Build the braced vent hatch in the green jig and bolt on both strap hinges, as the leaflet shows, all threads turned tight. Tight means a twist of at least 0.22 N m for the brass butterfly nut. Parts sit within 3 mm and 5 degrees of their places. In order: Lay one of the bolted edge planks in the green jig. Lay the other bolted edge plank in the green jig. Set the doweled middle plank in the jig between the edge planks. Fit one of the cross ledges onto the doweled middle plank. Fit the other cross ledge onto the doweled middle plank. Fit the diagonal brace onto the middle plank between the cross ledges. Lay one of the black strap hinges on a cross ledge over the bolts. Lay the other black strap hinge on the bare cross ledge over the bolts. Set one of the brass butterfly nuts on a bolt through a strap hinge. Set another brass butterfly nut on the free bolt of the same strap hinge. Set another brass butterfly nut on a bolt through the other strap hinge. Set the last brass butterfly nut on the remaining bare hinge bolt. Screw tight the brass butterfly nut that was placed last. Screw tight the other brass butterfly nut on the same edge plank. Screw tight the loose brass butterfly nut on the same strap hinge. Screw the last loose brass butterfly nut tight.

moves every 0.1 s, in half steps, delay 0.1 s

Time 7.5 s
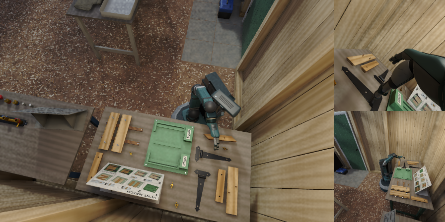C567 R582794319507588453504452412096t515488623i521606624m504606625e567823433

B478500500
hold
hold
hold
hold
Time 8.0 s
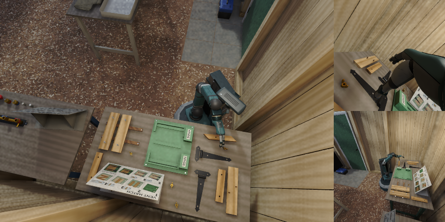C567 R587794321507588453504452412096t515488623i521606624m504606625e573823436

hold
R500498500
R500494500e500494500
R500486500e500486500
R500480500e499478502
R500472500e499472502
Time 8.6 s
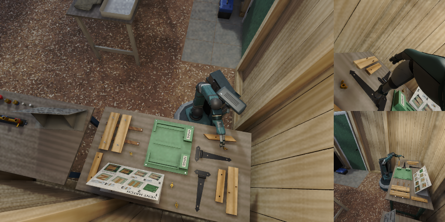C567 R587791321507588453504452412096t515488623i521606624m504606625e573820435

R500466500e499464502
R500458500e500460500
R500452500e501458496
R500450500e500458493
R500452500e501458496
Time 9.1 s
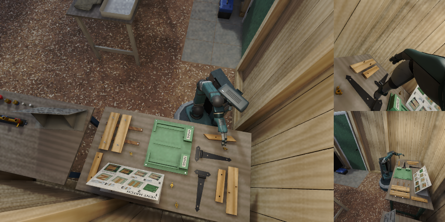C567 R587780321507588453504452412096t515488623i521606624m504606625e573811435

R500456500e501458498
R500458500e500458500
R500460500e499458502
R499460502e499458502
R499458502e500458500
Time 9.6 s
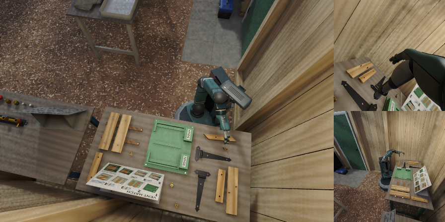C567 R587768321507588453504452412096t515488623i521606624m504606625e573800434

R500458500e500458500
R500458500e500458500
R500460500e499458502
R500458500e500458500
R500458500e500458500
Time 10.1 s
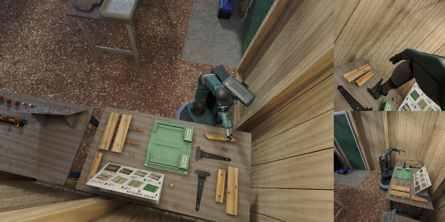C567 R587756321507588453504452412096t515488623i521606624m504606625e573786434

R500458500e500458500
R500460500e500458500
R500460500e499460502
R500458500e500460500
R500458500e500460500
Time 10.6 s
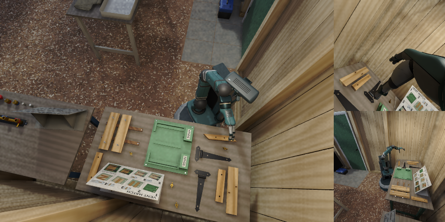C567 R587744321507588453504452412096t515488623i521606624m504606625e573775434

R500462500e500460503
R500460500e500460503
R499458502e500458500
R500458500e500458500
R500458500e500458500
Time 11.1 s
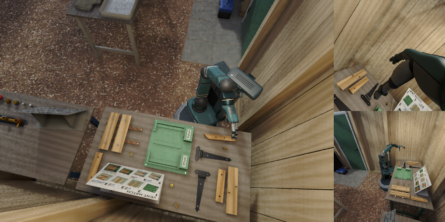C567 R587733321507588453504452412096t515488623i521606624m504606625e573763434

R500460500e500458500
R500458500e500460500
R500458500e500460500
R500460500e500460500
R500460500e500460500
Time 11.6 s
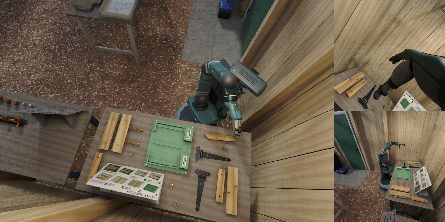C567 R587722321507588453504452412096t515488623i521606624m504606625e573752434

R499460502e500460503
R500462500e500460503
R500464500e500460503
R500468500e500462507
R500474500e500466507
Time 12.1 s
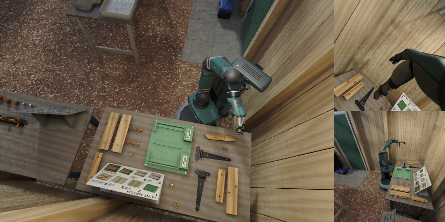C567 R587712321507588453504452412096t515488623i521606624m504606625e573741435

R500482500e499478504
hold
R499496502
hold
R500498500
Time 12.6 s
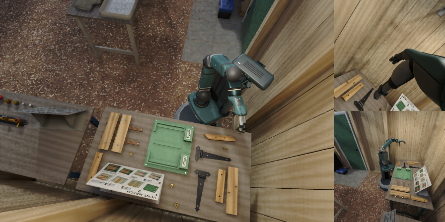C567 R587709321507588453504452412096t515488623i521606624m504606625e573738436

hold
hold
hold
R500498500
R500496500
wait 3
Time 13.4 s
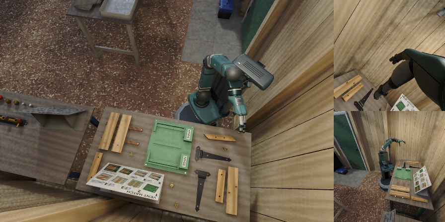C567 R587709321507588453504452412096t515488623i521606624m504606625e573738435

B500500495
B500500483
B500500467
R497500500 B500500453
B500500442
B500500434
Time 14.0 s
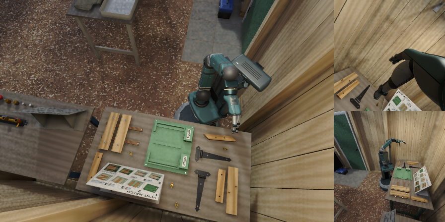C567 R575709322502588452494452412096t515488623i521606624m504606625e574738437

B500500430
B500500430
R499500502 B500500433
B500500439
B500500448
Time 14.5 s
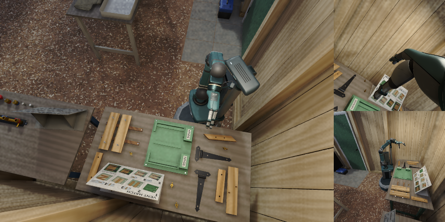C567 R549709329489588453472452417096t515488623i521606624m504606625e578738440

B500500460
B500500475
R501498498 B500500490
hold
hold
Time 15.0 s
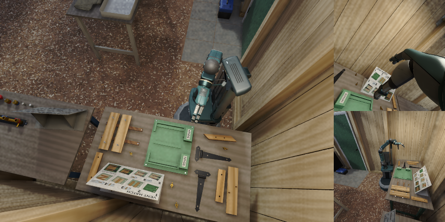C567 R539709333484588455463452420096t515488623i521606624m504606625e579738441

hold
hold
R500498500
R500492500e500494500
R500486500e500484500
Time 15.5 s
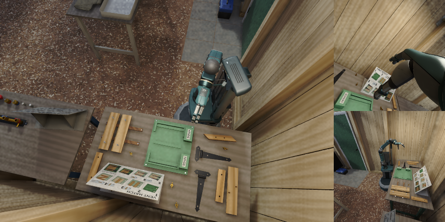C567 R539708333484588455463452420096t515488623i521606624m504606625e579738441

R500478500e502476501
R500472500e502470501
R500464500e502464501
R499458502e500460500
R499452502e498458496
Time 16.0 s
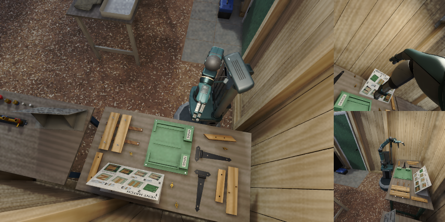C567 R539699333484588455463452420096t515488623i521606624m504606625e579729441

R500448500e496458492
R500452500e498458493
R500458500e500460500
R499460502e500460503
R500460500e502460501
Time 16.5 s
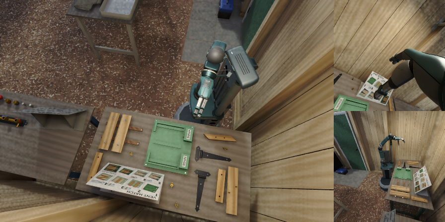C567 R539687333484588455463452420096t515488623i521606624m504606625e578717440

R500458500e500460500
R500460500e502460501
R502460501e502460501
R502460501e502460501
R500460500e500460503
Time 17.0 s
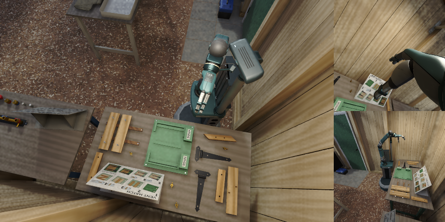C567 R539675333484588455463452420096t515488623i521606624m504606625e578706440

R500458500e500458500
R500460500e500458500
R500458500e500458500
R500458500e500458500
R500460500e502460501
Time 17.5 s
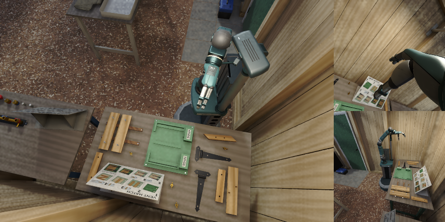C567 R539665333484588455463452420096t515488623i521606624m504606625e578697440

R499458502e500460500
R499458502e500460500
R500462500e500460503
R500460500e502460501
R500458500e500460500
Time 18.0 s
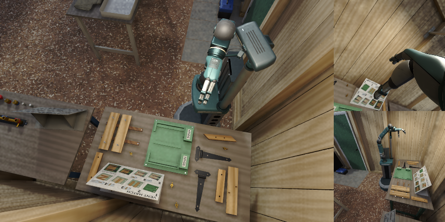C567 R539653333484588455463452420096t515488623i521606624m504606625e578684440

R500460500e500460500
R500460500e502460501
R499458502e500458500
R499458502e500458500
R500460500e500458500
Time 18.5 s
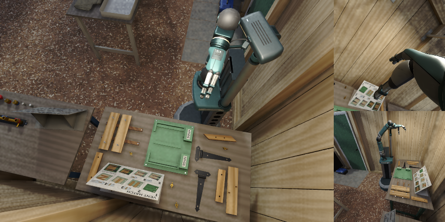C567 R539643333484588455463452420096t515488623i521606624m504606625e578675440

R500460500e502460501
R500458500e500460500
R500460500e500460500
R500460500e500460500
R500462500e500460503
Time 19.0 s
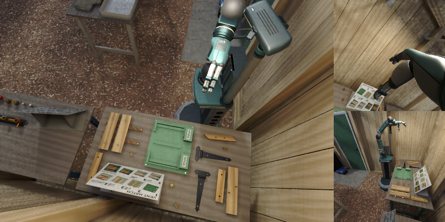C567 R539630333484588455463452420096t515488623i521606624m504606625e578661440

R500468500e502460507
R500474503e503464510
R499482502e504476505
R500488500e500488500
hold
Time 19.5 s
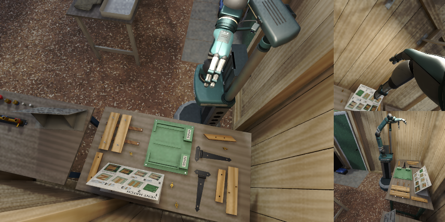C567 R539624333484588455463452420096t515488623i521606624m504606625e579653441

hold
hold
R492494484
R485488464
R477482441
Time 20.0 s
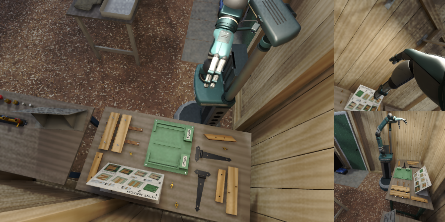C567 R538623330484588455463452420096t515488623i521606624m504606625e577653437

R467484426
R451508422498506496500
R437538427497512490500
R435572460495516486500
R438598494493520485500
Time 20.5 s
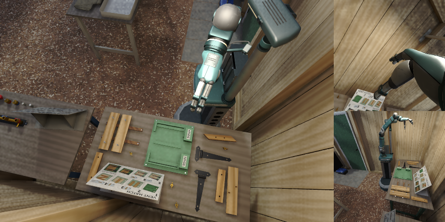C567 R525630311487588455454454424096t515488623i521606624m504606625e571652422

R443610517495522484500
R442614522495522484500
R440616518495522484500
R440616520495522484500
R443614527493522485500
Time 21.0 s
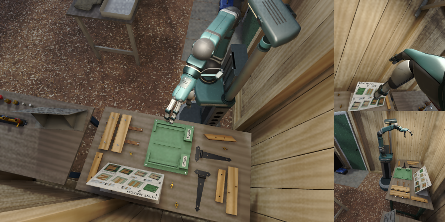C567 R509661314491588453433460438096t515488623i521606624m504606625e576652432

R444612528493522485500
R443612527493522485500
R441614526493522485500
R443614530493522485500
R443614533493522485500
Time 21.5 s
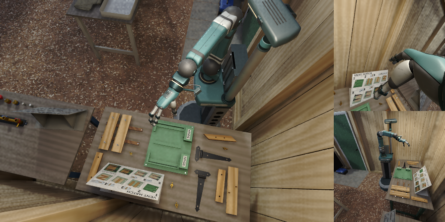C567 R496689320493586449418466455096t515488623i521606624m504606625e577652432

R445612534492522487500
R445614534492522487500
R445612537492524487500
R446612540492524487500
R448614541491524488500
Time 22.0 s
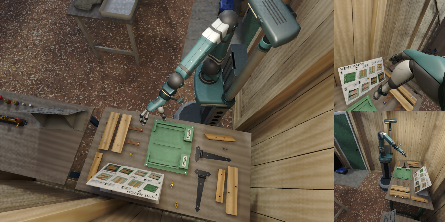C567 R480724329493582444405477478096t515488623i521606624m504606625e569652422

R450612540491522488500
R450612540491522488500
R451614543489524487500
R451614546488524489500
R453610547490522490500
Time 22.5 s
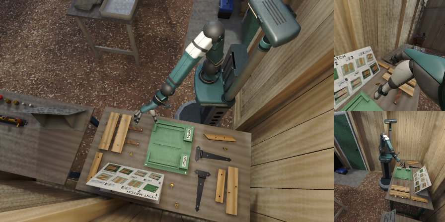C567 R467755339489578438401487501096t515488623i521606624m504606625e551656410

R457606545490522490500
R461600543492520491500
R465588541493518492500
R471574536493516492500
R476560529494514495500
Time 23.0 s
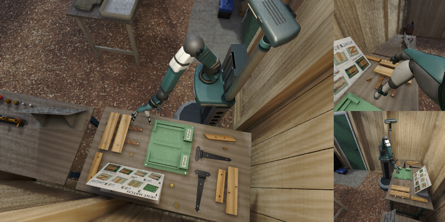C567 R457778348485574434402496518096t515488623i521606624m504606625e533665402

R481548526495510496500
R486536519497508498500
R489524514497506498500
R496514509
hold
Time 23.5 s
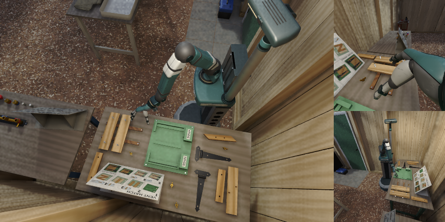C567 R453789353482572433404500526096t515488623i521606624m504606625e523673400

R500500500
hold
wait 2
B503500500
B511500501
B524500503
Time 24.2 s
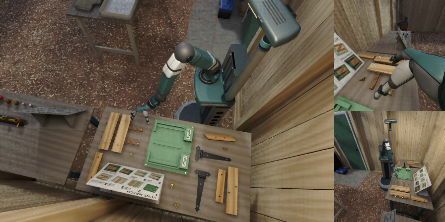C567 R453789353482572433404500526096t515488623i521606624m504606625e522673400

B536500505
B546500506
B554500508
B560501509
B563501509
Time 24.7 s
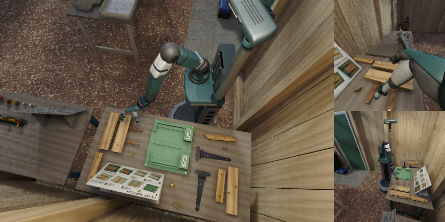C567 R431789351483572432403500524096t515488623i521606624m504606625e496673399

B563500507
B561500507
B556501509
B549501508
B540500504
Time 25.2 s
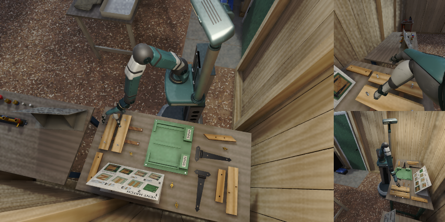C567 R400789347486572432402500521096t515488623i521606624m504606625e465673397

B529500502
B517500502
hold
hold
hold
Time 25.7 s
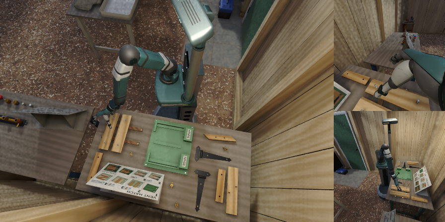C567 R390789346486572432402500520096t515488623i521606624m504606625e456673397

hold
hold
hold
hold
R497516500t500505501i500495501m500495500
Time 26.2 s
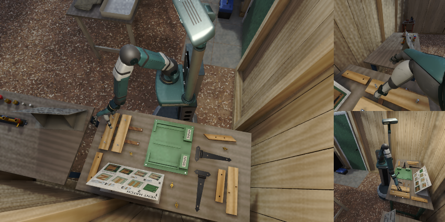C567 R390789346486572432402500520096t515488623i521606624m504606625e456673397

R496534499
R491550498t500505501i500493501m500495500
R491564498t500504500i500496500m500495500
R490576500t500505501i500498500m500499500
R488582499500500500500t500512502i500494501m500497500
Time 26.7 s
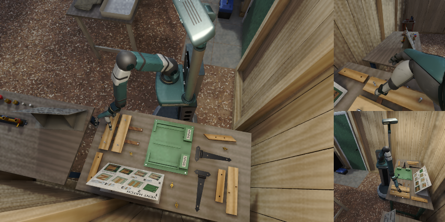C567 R388802346486572432402500520088t515495624i521597626m504599625e447685392

R490576500t500501500i500500499
R493564500i500501500
R494552501t500495499
R496542502
R498534503
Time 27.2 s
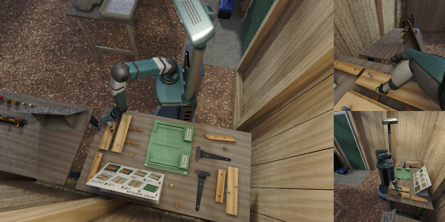C567 R386819345486572432402500521085t515498625i521597626m504597625e440697388

R499526502
R500514503500500500500
hold
hold
hold
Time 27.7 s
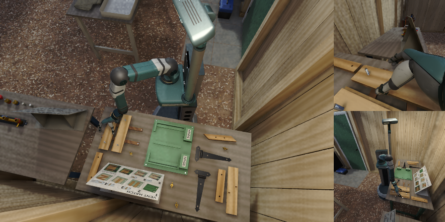C567 R386824346485572432402500521086t515496625i521597626m504597625e437703387

hold
R500512500
R501524498498500499500
R501530498
R500528500
R499526502
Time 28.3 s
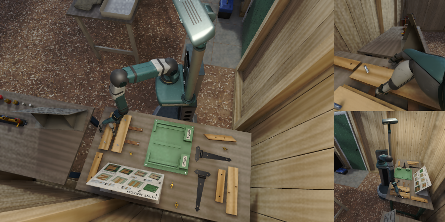C567 R386830345486572432402500521086t515496625i521597626m504597625e436708385

R499520502
R500512500
hold
R502500501
Rt500504500i500496500m500495500
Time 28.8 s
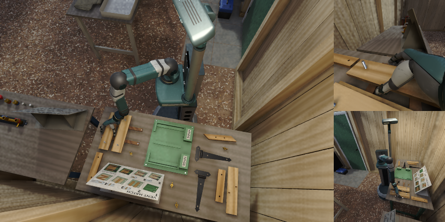C567 R386833345486572432402500521086t515496625i521597626m504597625e435711385

hold
Rt500504500i500496500m500495500
Rt500504500i500497500m500495500
Rt500504500i500497500m499500500
Rt500499500i500497500m500501500
Ri500497500
Ri500496500
hold
Ri500496500
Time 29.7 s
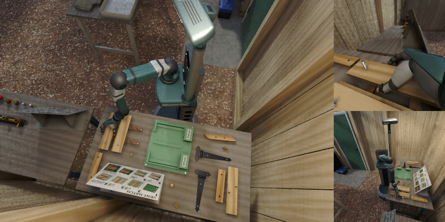C567 R386833345486572432402500521076t515500625i521587626m504594625e435711385

Ri500496500
Ri500496500
Ri500496500
Ri500496500
Rt500508501m500497500
Rt501524500i499487499m500492500
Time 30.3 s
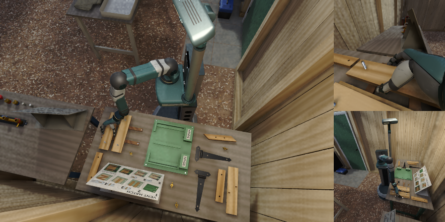C567 R386833345486572432402500521074t515500625i521583626m504594625e435711385

Rt502539496i499477496m500487499
Rt502542494i499473495m500487499
Ri499471494m500486498
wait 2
R500494500
R500486500
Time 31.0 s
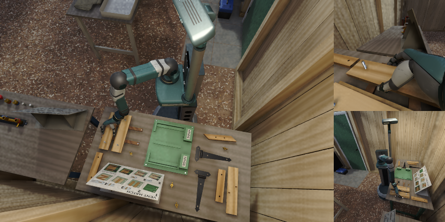C567 R386833346485572432402500521069t515503625i521584626m504591625e435711385

R498472499
R498458503500500500500
R492448521508500499500
R482440544517500497500
R474448573525500493500
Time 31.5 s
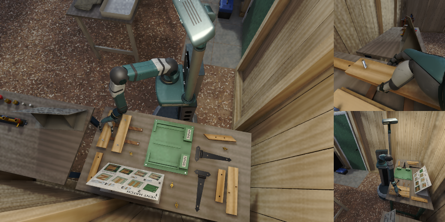C567 R384822350486576436402500521069t515503625i521584626m504591625e438698390

R467458595532498491500
R465466608536496489500
R469470613537494487500
R475472618535494483500
R480472622533492482500
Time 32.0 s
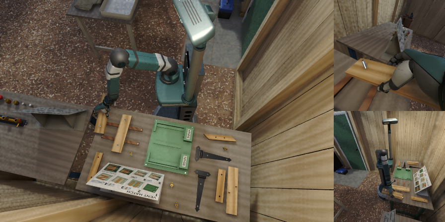C567 R376813379497593463402504518069t515503625i521584626m504591625e441684407

R484472623531490481500
R489474623528488479500
R495478625528486476500
R501482627523486475500
R509488629520484473500
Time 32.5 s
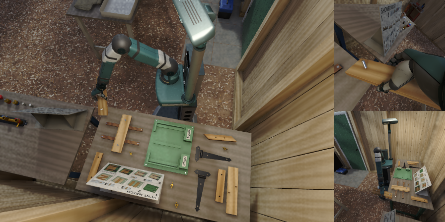C567 R374807413519598489402520510069t515503625i521584626m504591625e443678422

R516492626519482471500
R523496627514482471500
R529498626511480471500
R536500623507478470500
R544500619503478470500
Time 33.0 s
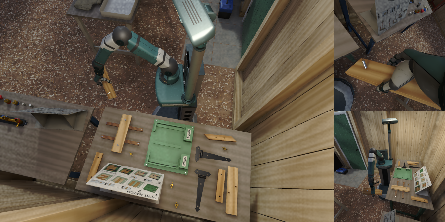C567 R381806446544589507411545497069t515503625i521584626m504591625e442680437

R551500617499478472500
R557500612494478471500
R565500607491478471500
R570500604487476473500
R575500597483476475500
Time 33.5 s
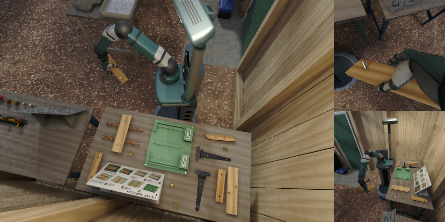C567 R398805477564575514428565476069t515503625i521584626m504591625e443686454

R581500592479476477500
R586500586475478479500
R589500578471478481500
R594500572469478485500
R597502567466480489500
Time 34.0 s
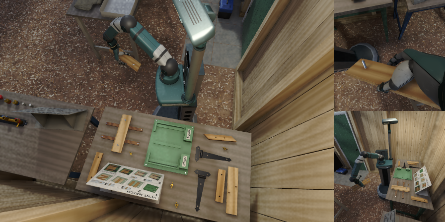C567 R419804499574566512447568449069t515503625i521584626m504591625e446691468

R600508559462482492500
R604516552459482495500
R606522546457484501500
R608524540456488505500
R605524530458490509500
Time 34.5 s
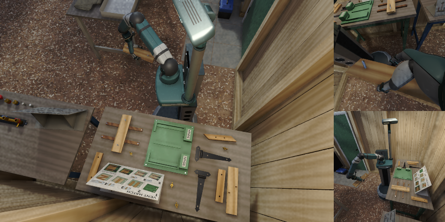C567 R449808515576565500461545420069t515503625i521584626m504591625e457701487

R598524522462492512500
R584522515466494512500
R573518509471496513500
R558514506476498512500
R546510502480500510500
